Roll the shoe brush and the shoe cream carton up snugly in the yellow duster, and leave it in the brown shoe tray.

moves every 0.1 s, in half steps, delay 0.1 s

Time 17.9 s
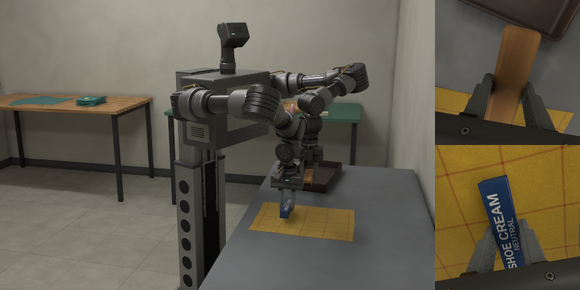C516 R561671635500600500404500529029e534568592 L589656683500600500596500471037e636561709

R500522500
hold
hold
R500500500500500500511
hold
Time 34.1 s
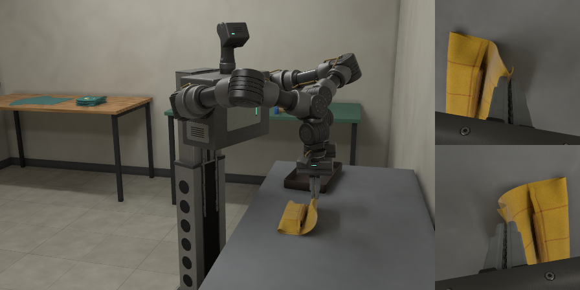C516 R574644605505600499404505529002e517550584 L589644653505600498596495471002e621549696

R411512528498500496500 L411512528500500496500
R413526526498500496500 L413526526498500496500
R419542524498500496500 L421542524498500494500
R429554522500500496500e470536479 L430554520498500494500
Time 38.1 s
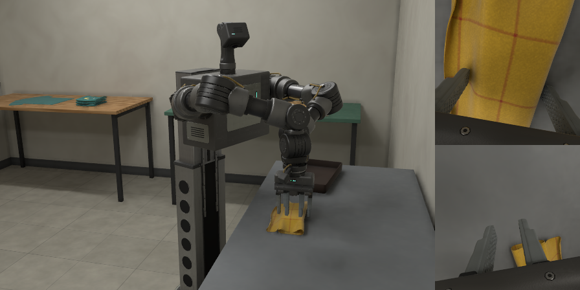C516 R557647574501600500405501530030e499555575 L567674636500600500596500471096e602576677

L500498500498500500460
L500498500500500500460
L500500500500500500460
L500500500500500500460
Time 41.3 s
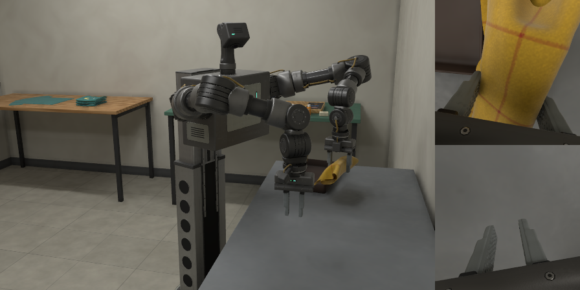C516 R557646574501600500405501530030e499555575 L624652697500600500584500445063e650557748

L545504545e507500558
L525502527
hold
hold
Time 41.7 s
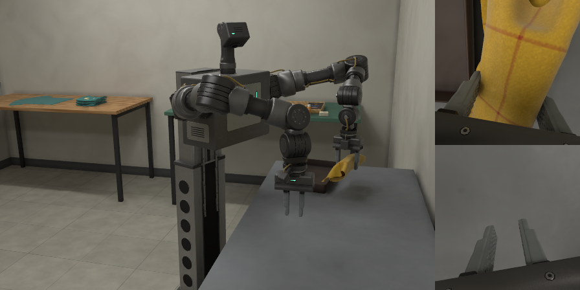C516 R557647574501600500405501530030e500555575 L632653705501600499583499445063e651557756

hold
hold
hold
hold
B498500502
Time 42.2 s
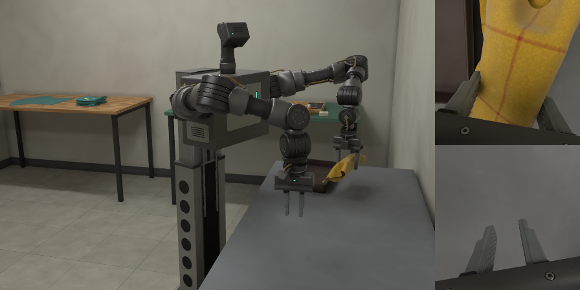C516 R557647574501600500405501530030e500555575 L632653705501600500583499445063e651557756

B496500504
B495500506
B494500507
B492500508
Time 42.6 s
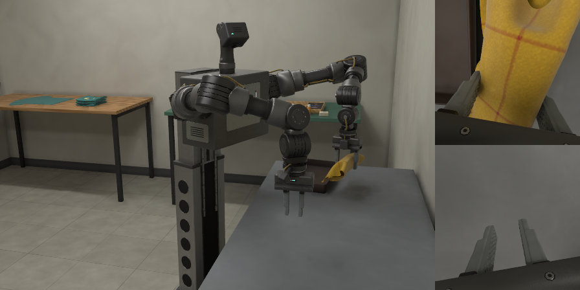C516 R557647575501600500404501529030e500555577 L631653707501600500584499446063e649557759

B491500509
B490500511
B490500511
B489500511
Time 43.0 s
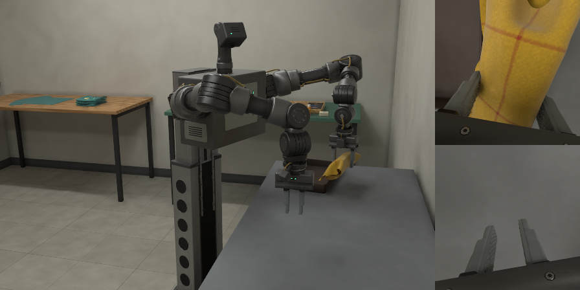C516 R558647579501600500404501526030e501555579 L629653713501600500585499448063e645557766

B489500510
B490500510
B491500509
B491500508
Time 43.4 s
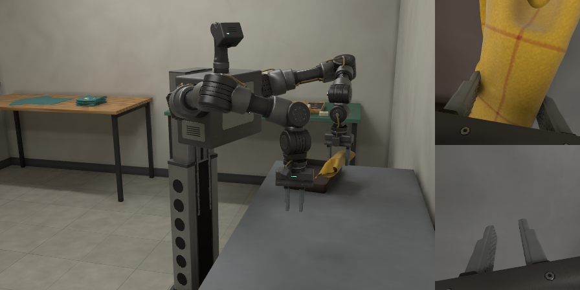C516 R559646584501600500403501523030e502555582 L626653720501600500587499450063e640557773

B492500507
B494500506
B496500504
B497500502
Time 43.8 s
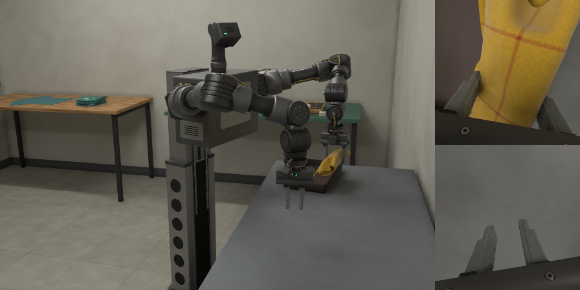C516 R559646587501600500402501521030e502555584 L623653724501600500588499452063e637557777

hold
B499500500
B497500501
B495500504
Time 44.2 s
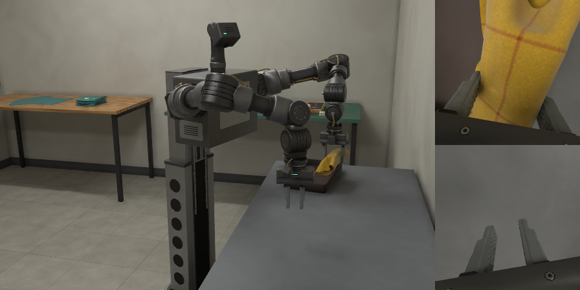C516 R560647588501600500402501521030e502555584 L623653725501600500588499453063e637557778

B493500507
B491500509
B490500510
B490500510
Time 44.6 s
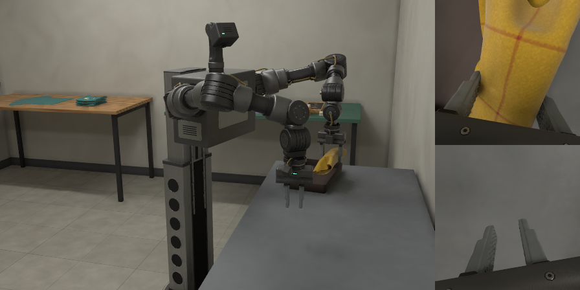C516 R559647591501600500402501519030e502555587 L620653729501600500589499454063e633557783

B491500510
B492500508
B493500507
B495500505
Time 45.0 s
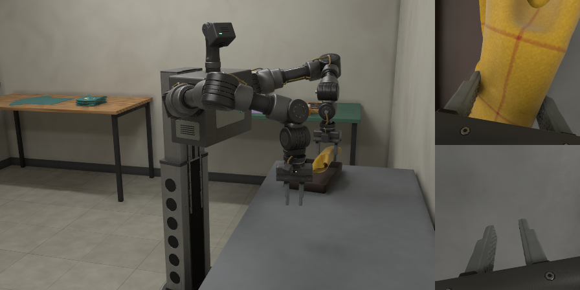C516 R560647595501600500401501517030e503555589 L617653735501600500590499456063e629557789

B497500503
hold
hold
hold
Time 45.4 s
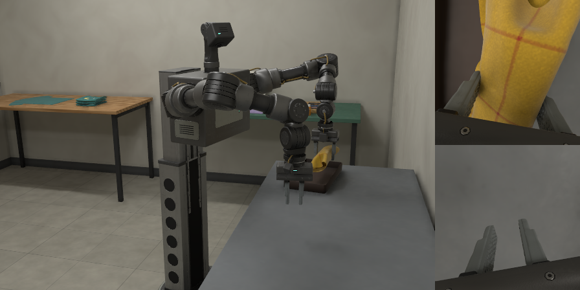C516 R561646597501600500401501516030e504555590 L616653737501600500590499457063e627557790

B500500500
L498500500
L496518494
L494538486500502500500
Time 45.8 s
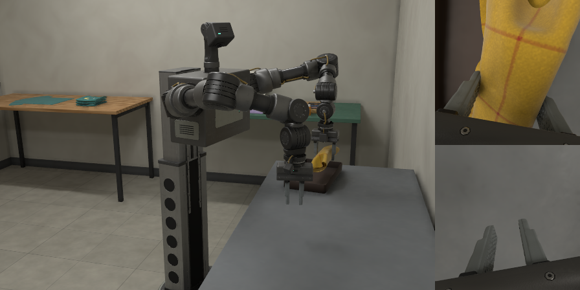C516 R560646597501600500401501516030e504555590 L616654736501600500590499457063e628558790

L494552488
L494554496
L484546508
L474534515
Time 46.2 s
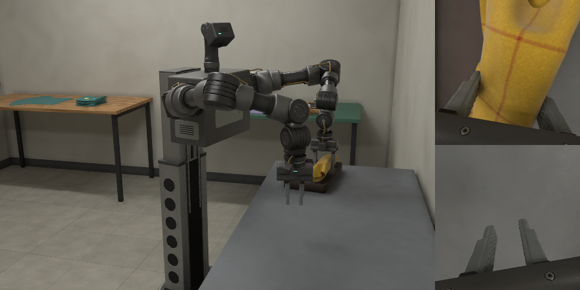C516 R561647596501600500401501516030e504555590 L614665735501600500590499457063e629566786

L468522517
L468516515
L470514513
L474512511
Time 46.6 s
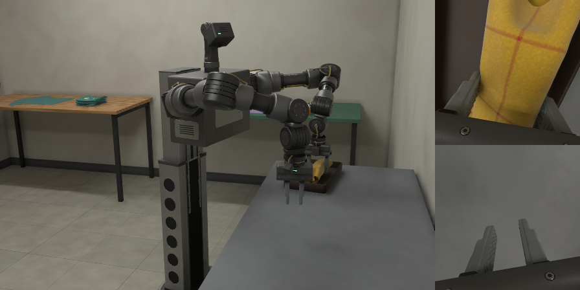C516 R560647596501600500401501516030e504555590 L608669738501600500590499457063e630570786

L480514510e500508494
L484514510e500504494
L492508506e500504498
hold
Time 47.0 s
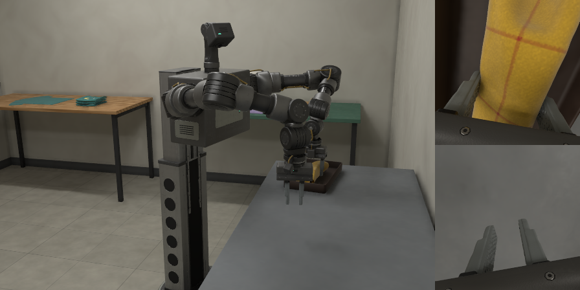C516 R561646596501600500401501516030e504554590 L605671740501600500590499457063e630571786

hold
hold
L500500500500500500522
hold
hold
